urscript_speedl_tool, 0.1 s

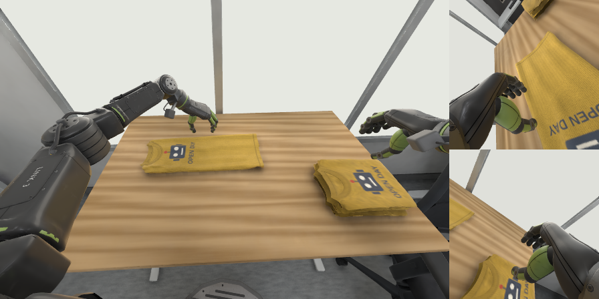R 368 294 319, 0 94 34, 0 -34 94, 55, tips 15 12 124, 21 81 125, 4 82 125, -12 82 121, -28 85 110. L -89 448 563, 1 99 14, -100 2 -9, 60, tips 15 -9 124, 21 -84 125, 4 -85 126, -12 -85 121, -27 -87 109. Base. Head 8 45. Camera 533, 0 71 71, 100 0 0

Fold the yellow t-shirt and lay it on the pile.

speedl(in_tool([0.000, 0.000, 0.000, 0.00, 0.00, 0.00]), a=5) # right
rq_move(110) # right
set_thumb([0.000, 0.000, 0.000]) # right
set_index([0.000, 0.000, 0.000]) # right
set_middle([0.000, 0.000, 0.000]) # right
set_ring([0.000, 0.000, 0.000]) # right
set_little([0.000, 0.000, 0.000]) # right
speedl(in_tool([-0.001, -0.003, 0.034, -0.05, 0.01, 0.11]), a=5) # left
rq_move(95) # left
set_thumb([0.000, 0.000, 0.000]) # left
set_index([0.000, 0.000, 0.000]) # left
set_middle([0.000, 0.000, 0.000]) # left
set_ring([0.000, 0.000, 0.000]) # left
set_little([0.000, 0.000, 0.000]) # left
set_base([0.000, 0.000, 0.00])
set_head([0.00, 0.00])
